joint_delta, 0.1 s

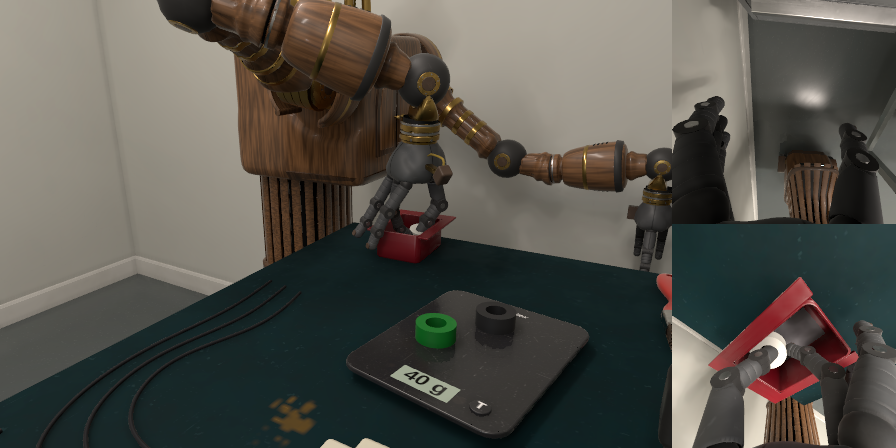R joints -11 112 128 -74 70 -17, 379 -383 815, -7 5 -100, -59 -81 0, 5, tips 0 -15 145, 23 83 143, 0 8 147, -23 87 142. L joints 48 0 50 0 -97 90, 699 237 605, 0 0 -100, 0 -100 0, 126, tips 0 76 145, 23 -74 147, 0 -74 147, -23 -74 147. Torso joints 531. Camera 710 -1101 1077, -53 79 -30, 84 55 -3

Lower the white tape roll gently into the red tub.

R487501501492487504495t500506497i500500500m500492496r500504497 L500500500501500500500
